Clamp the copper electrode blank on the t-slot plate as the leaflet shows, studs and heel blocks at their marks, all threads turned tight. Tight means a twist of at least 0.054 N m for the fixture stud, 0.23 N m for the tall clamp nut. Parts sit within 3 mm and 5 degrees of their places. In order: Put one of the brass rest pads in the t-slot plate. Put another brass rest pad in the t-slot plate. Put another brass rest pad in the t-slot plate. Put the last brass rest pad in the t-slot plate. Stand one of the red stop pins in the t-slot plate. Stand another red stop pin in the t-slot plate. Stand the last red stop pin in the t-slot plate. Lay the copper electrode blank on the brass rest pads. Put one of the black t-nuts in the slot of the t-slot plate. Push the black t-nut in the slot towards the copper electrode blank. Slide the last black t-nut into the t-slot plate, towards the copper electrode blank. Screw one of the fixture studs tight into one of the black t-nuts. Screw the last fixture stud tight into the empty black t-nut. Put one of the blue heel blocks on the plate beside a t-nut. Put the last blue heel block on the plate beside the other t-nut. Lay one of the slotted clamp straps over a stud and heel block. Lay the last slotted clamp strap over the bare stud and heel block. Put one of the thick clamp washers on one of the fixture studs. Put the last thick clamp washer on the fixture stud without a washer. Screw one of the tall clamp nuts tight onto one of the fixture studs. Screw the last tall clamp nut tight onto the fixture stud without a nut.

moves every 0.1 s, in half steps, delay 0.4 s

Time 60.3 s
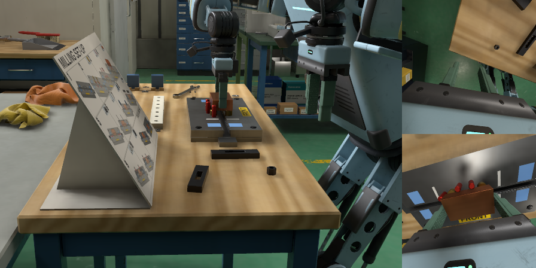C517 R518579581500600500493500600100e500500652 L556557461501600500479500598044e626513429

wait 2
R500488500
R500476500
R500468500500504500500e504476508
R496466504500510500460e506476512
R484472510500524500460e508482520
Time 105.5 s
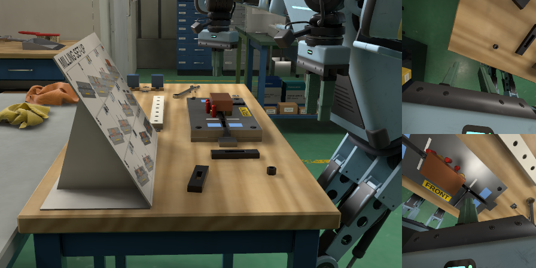C517 R515563602500600500417500555000e509501679 L556557463501600500479500598044e626513432

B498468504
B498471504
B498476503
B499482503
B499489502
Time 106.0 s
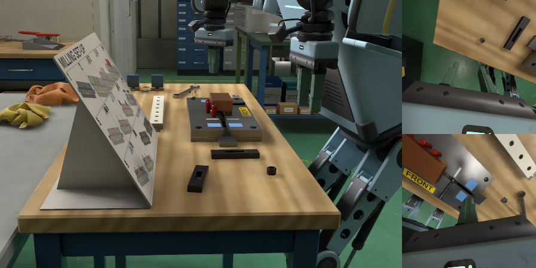C517 R513564617500600499416500554000e506501694 L556557479501600500477500597044e626513448

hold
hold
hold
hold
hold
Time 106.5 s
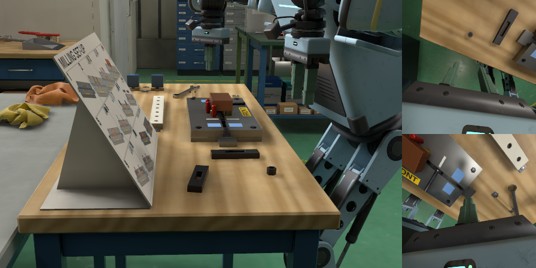C517 R511564628500600499415500553000e503501705 L555557490501600500476500597044e625513461

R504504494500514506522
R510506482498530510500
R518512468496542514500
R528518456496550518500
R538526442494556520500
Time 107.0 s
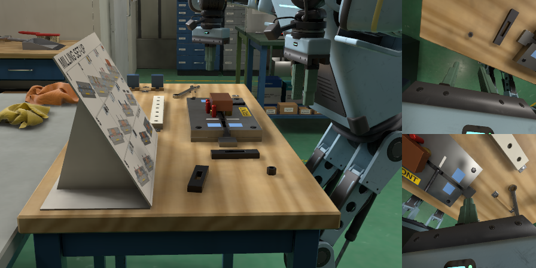C517 R511564628500600499415500553000e503501705 L555557490501600500476500597044e625513460

R544530432490558522500
R546532430488558520500
R544532434486556520500
R534532448484548518500
R524530462486540514500
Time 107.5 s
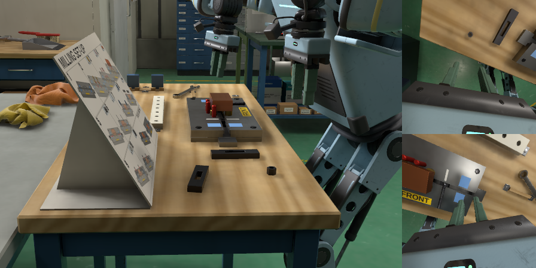C517 R516567620487599499439493579022e496501689 L555557490501600500476500597044e625513460

R514526480490526508500
R506522494496510504500
R500514500
R498506500
hold
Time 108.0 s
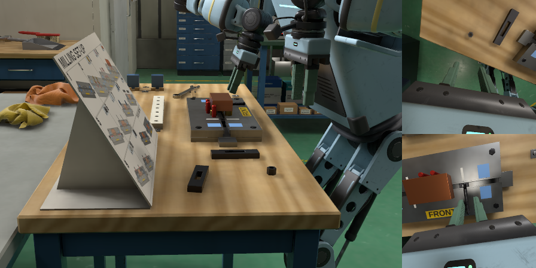C517 R527576602468595498489498599022e491509658 L555557490501600500476500597044e625513460

hold
hold
R498502500500502500500
R494504500
R494506500
R494508500498500500500
